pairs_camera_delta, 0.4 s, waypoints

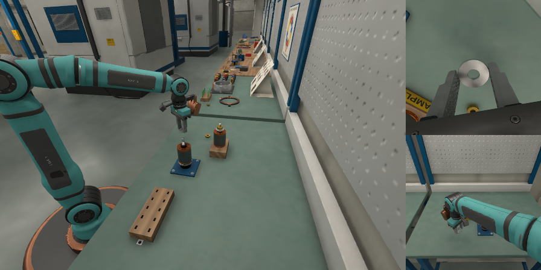R -106 -34 936, 3 85 53, -63 -39 67, 39. Camera 555, -3 -85 -52

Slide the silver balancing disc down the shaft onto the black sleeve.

position x=+17 y=+10 z=-156 rotation rx=-0.3 ry=+0.0 rz=+0.0 grip=-8
